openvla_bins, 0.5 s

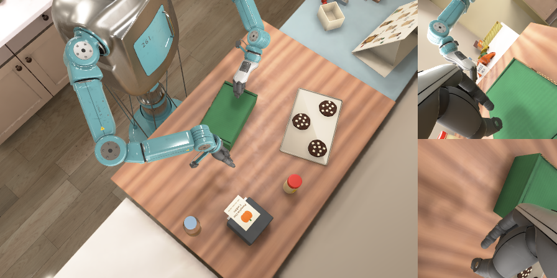R 82 86 1276, 68 62 39, -15 -40 90, 10, tips 15 29 124, 16 64 125, 6 43 74. L 123 -184 1378, 0 69 73, 50 -63 60, 6, tips 15 -32 124, 15 -62 125, 6 -44 74. Base. Camera 2250, -2 -36 -93

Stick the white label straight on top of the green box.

117 189 125 64 106 120 24 128 129 129 127 129 128 128 128 128 128 128 128 128 128 128 17 128 128 128 128 128 128 128 128 128 128 128 128
